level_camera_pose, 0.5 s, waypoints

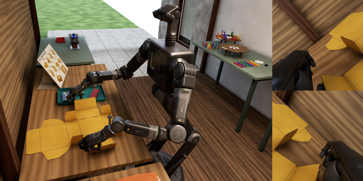R -402 859 1335, -22 97 -14, -83 -26 -49, 29, tips 16 16 107, 16 78 108, 6 44 75, -10 40 66, -21 39 59. L -209 857 868, -25 97 -6, 93 26 24, 29, tips 16 -16 107, 16 -78 108, 6 -43 74, -10 -40 66, -21 -39 60. Base. Camera 1728, 2 48 87, 100 -5 0
R400715584478597486417474451029t500500500i500500500m500500500r500500500l500500500 L448714467475597494593526524029t500500500i500500500m500500500r500500500l500500500 B500500500

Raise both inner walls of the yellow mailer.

R401713581478597486417474451029i499500500 L446713469475597494593526525030t501501500m500500501r500500501
